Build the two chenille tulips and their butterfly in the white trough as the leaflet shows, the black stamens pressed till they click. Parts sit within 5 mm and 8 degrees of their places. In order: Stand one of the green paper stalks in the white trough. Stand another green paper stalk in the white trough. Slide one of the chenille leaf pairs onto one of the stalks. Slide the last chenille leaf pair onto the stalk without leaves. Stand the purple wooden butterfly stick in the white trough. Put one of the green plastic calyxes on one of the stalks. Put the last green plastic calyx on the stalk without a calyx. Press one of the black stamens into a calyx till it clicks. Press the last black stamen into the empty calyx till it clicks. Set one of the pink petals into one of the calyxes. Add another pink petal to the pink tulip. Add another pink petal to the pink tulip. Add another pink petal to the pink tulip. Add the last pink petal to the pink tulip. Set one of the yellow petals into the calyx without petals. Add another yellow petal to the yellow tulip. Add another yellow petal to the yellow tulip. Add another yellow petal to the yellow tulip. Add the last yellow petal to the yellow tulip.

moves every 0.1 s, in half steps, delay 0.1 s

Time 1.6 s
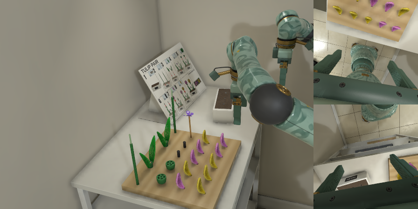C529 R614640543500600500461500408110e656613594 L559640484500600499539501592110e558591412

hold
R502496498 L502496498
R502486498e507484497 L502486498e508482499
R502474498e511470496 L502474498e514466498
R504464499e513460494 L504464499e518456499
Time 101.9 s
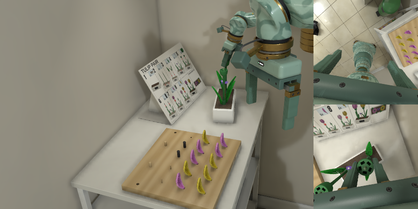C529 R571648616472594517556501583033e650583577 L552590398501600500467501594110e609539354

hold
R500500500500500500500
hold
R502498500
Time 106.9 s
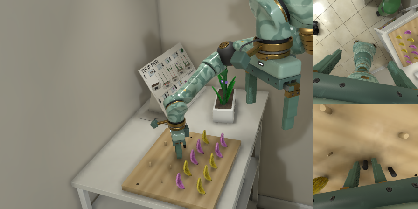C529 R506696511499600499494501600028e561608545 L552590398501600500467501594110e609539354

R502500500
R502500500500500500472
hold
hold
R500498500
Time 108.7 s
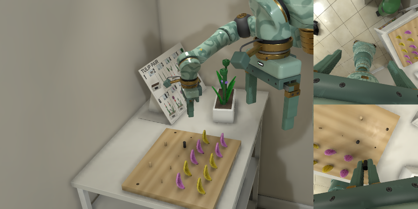C529 R523663534498600500488500599011e581590569 L552590398501600500467501594110e609539354

R555444570501494496500
R557446572500494498500
R556448574498496498500
R556450574498496498500
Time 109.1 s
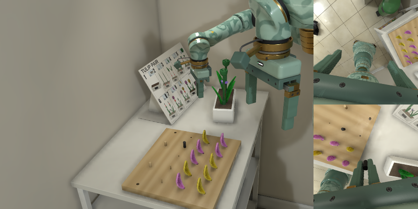C529 R535651550498600500484500599011e598583578 L552590398501600500467501594110e609539354

R558450577500494498500
R560454577500494498500e579484511
R558458575500496498500
R560462577500496498500
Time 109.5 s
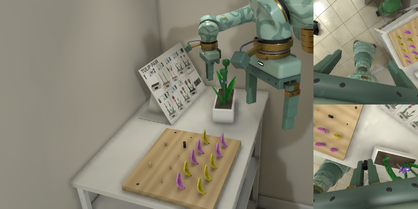C529 R547640566499600499480500598011e615578581 L552590398501600500467501594110e609539354

R560466579500494498500
R556476574500494498500
R550488565500496500500
R535502544500498500500
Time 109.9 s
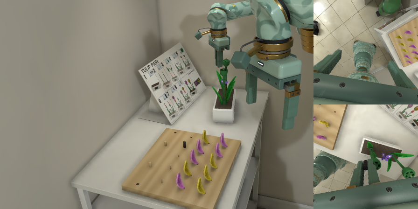C529 R560634583500600500476500597011e630573581 L552590398501600500467501594110e609538354

R518512523
R507512509e506506499
R503508505e500508500
Re500506500
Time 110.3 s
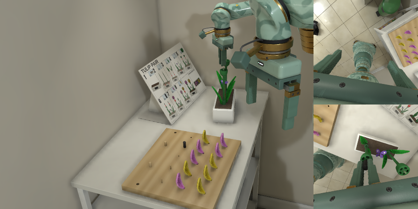C529 R563636588500600500476500597011e634573580 L552590398501600500467501594110e609539354

R502500500500498500500
hold
hold
hold
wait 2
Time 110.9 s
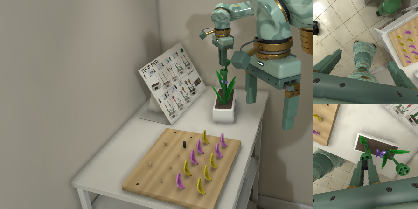C529 R563637588500600500475500597011e634574580 L552590398501600499467501594110e609539354

hold
R502502500
R504504501502502498500
R504506501
R504506501
R504504501
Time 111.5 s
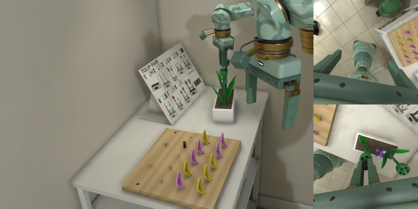C529 R564638588500600501476500597011e634573580 L552590398501600499467501594110e609539354

R504504501
R504504501
R504504499
R504506499
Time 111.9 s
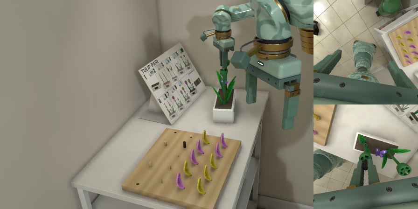C529 R565639588500600501476499597011e635574580 L552590398501600499467501594110e609539354

R500506500
R498506500
hold
hold
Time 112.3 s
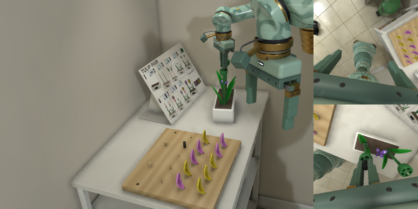C529 R565640588501600501476500597011e635574580 L552590398501600500467501594110e609539354

hold
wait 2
R500504500
R500508500
R500508500
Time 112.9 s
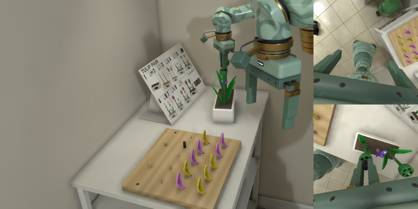C529 R565641588500600501476500597011e635574580 L552590398501600500467501594110e609539354

R502510500
R502514500
R502516502
R500518502
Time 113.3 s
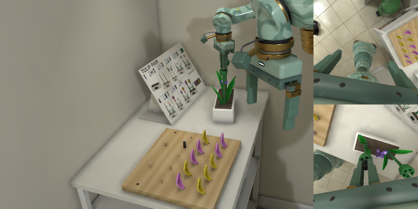C529 R565641588500600501476499597011e635574580 L552590398501600500467501594110e609539354

R502522502
R502522502
hold
R502514502
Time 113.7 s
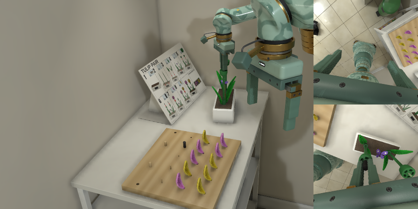C529 R565642588499600501476499597011e635575580 L553590397501600500467500594110e609539354

R502508502
R500504502
R502498500
R502498500
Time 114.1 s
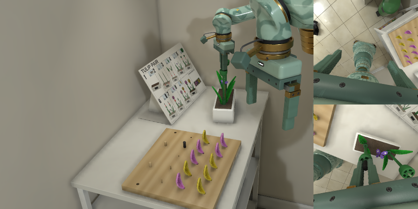C529 R565641588500600501476499597011e635574580 L552590398501600500467501594110e609539354

hold
hold
R500498500500500500516
hold
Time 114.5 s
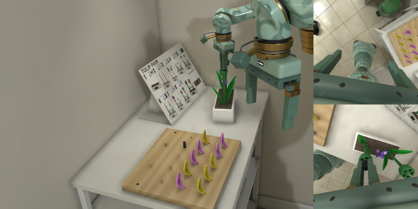C529 R565641588500600500476500597013e635574580 L552590398501600499467501594110e609539354

hold
hold
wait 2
R500480498
R497458493500498500500e498494500
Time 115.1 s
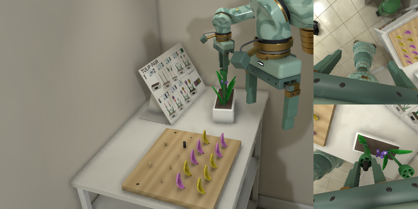C529 R565641588500600500476500597027e635574580 L552590398501600499467501594110e609539354

R484448477500496500500
R467452458500494500500
R451480439498490498500
R439510427498488500500
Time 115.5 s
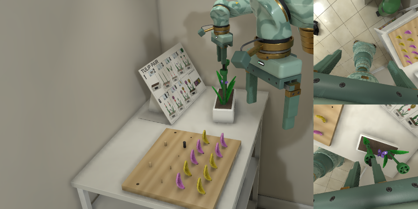C529 R561631583500600501473499596027e632572580 L552590398501600499467501594110e609539354

R436534424500488500500
R439546427500490500500
R443552430500490500500
R443556431500490502500
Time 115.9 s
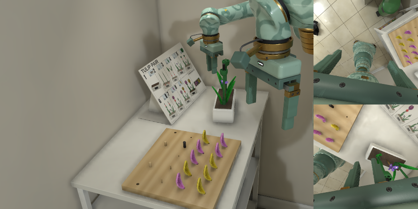C529 R547637567501600500465500594027e617575581 L552590398501600499467501594110e609539354

R444560434500488502500
R446562434502488502500
R448564436502490502500
R448566438500492502500
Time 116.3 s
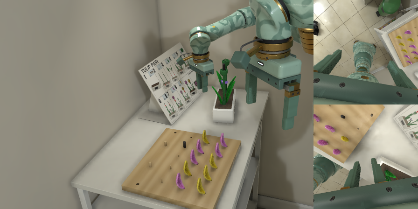C529 R535650552501600501457500590027e600581578 L552590398501600499467501594110e609539354

R449568439500490502500
R451570441500490502500
R453572443500490502500e434536458
R453574443500492502500e435536453
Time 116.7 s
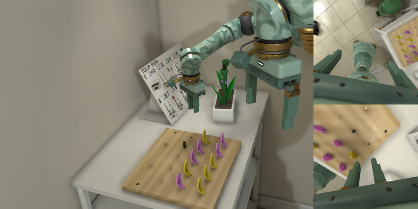C529 R524665539501600500451500587027e584590571 L552590398501600499467501594110e609539354

R456570450500492502500
R465568458500494502500
R478552474502496502500
R488534488
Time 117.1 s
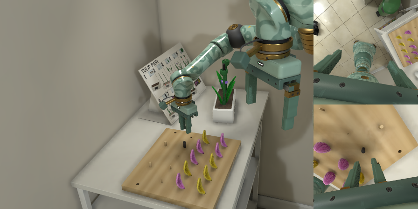C529 R515682527501600500446501584027e571598560 L552590398501600499467501594110e609539354

R495516495500498502500
hold
hold
R502514502500500502500
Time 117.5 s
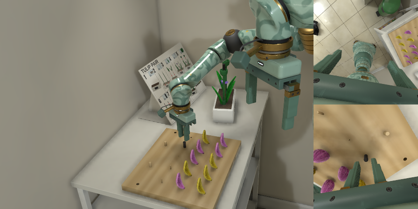C529 R513686525500600500444500583027e569601558 L552590398501600499467501594110e609539354

R502530502497500504500
R502538500
R500538500498498502500
R500530500
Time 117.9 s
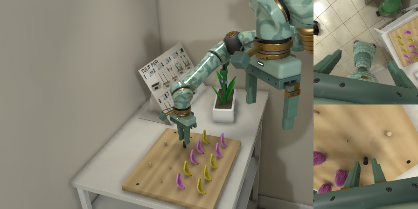C529 R513692526499600499444500583027e569603557 L552590398501600500467501594110e609539354

R502520500500500502500
hold
R500502500
hold
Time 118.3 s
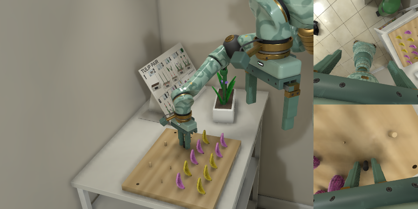C529 R513697526498600498444500583027e569606556 L552590398501600500467501594110e609539354

R502500498500500500473
hold
R502498500
hold
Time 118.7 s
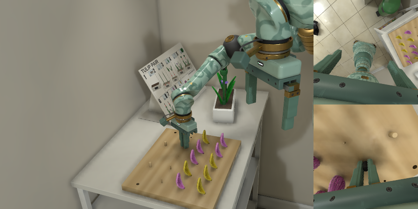C529 R513697526498600498444500583011e569606556 L552590398501600500467501594110e609539354

hold
hold
R500476500
R501450506
R507430530
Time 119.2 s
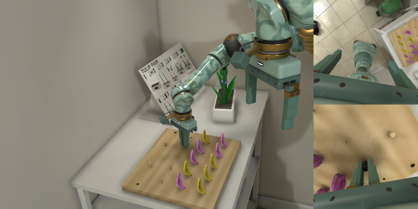C529 R513693526498600498444500583011e569605556 L552590398501600500467501594110e609539354

R513422555500498498500
R518424572500496498500
R524430585500496498500
R529436590500496498500
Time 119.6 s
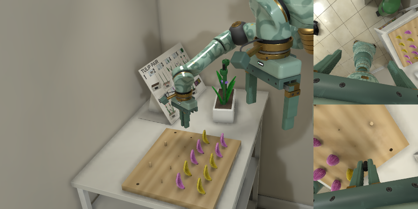C529 R516677538498600499442500582011e576596565 L552590398501600500467501594110e609539354

R531440590500496498500
R536446589500494498500
R541446592
R546446591500496498500
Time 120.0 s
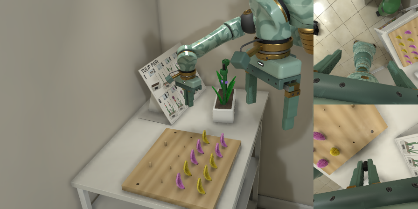C529 R523664558498600499439500579011e588587574 L552590398501600500467501594110e609539354

R548448589500496498500
R552452586500496498500
R557452585500494498500e558480516
R561454583500494498500
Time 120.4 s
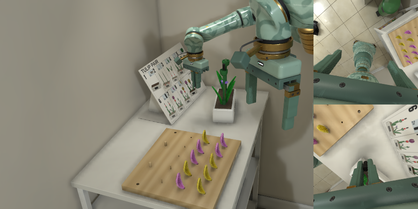C529 R534653578499600500437500577011e602580579 L552590398501600500467501594110e609539354

R565456582500496498500
R570458577500496498500
R573458575500496498500
R577462574500496498500
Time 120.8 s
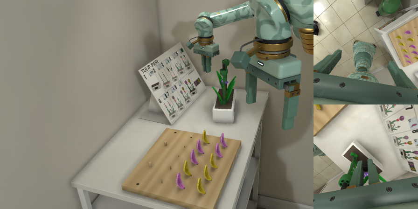C529 R549644596500600500434500575011e616575581 L552590398501600500467501594110e609539354

R577466570500494498500e555482497
R578474564
R576480557500496498500
R554492540
